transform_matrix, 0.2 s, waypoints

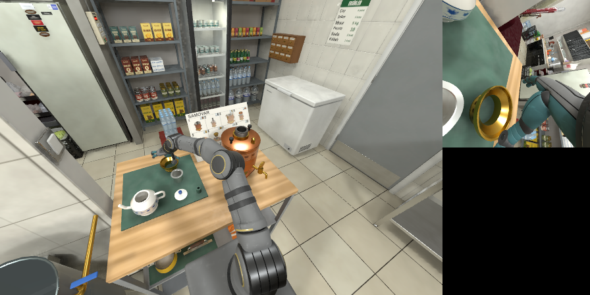R 683 154 960, 34 -19 -92, 49 87 0, 81, tips 12 -31 89, 17 110 90, 3 111 91. Base. Camera 17 124 1559, 68 -31 -66, -42 -91 0
matrix: -0.805 0.485 0.341 0.683 0.448 0.874 -0.188 0.154 -0.390 0.002 -0.921 0.960; gripper: 0.081; thumb: 0.012 -0.031 0.089; index: 0.017 0.110 0.090; middle: 0.003 0.111 0.091
base: 0.000 0.000 0.000

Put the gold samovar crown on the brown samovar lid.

matrix: -0.807 0.486 0.335 0.689 0.449 0.874 -0.185 0.149 -0.383 0.001 -0.924 0.942
base: 0.000 0.001 0.000
